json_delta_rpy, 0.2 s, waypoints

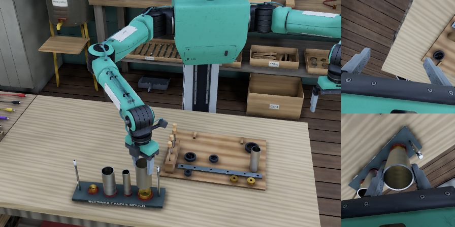R 756 -324 936, 0 0 -100, 70 71 0, 55. L 623 356 1048, 0 0 -100, 0 -100 0, 110. Camera 1808 -307 1923, -81 6 -59, 8 100 -1

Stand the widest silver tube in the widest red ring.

{"right": {"position": {"x": 0.1, "y": 0.1, "z": -18.3}, "rotation": {"roll": -0.1, "pitch": 0.1, "yaw": 0.0}, "grip": 0.41}, "left": {"position": {"x": -0.1, "y": 0.0, "z": 0.0}}}
